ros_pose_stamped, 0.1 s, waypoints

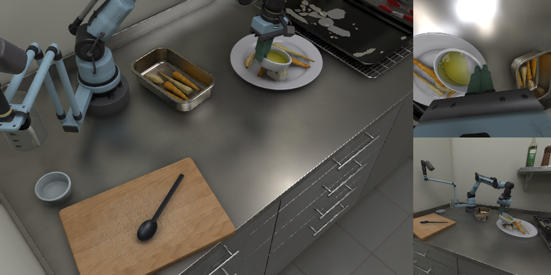R 470 86 121, -15 -13 -98, -75 -63 20, 4. Camera 404 -938 942, -6 65 -76, 100 8 -1
pose: {position: {x: 0.4697, y: 0.0862, z: 0.1214}, orientation: {x: 0.902, y: -0.421, z: -0.042, w: 0.089}}
gripper: {position: 0.0043}

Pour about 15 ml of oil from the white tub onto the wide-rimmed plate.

pose: {position: {x: 0.4735, y: 0.0889, z: 0.1312}, orientation: {x: 0.897, y: -0.418, z: -0.061, w: 0.130}}
gripper: {position: 0.0000}
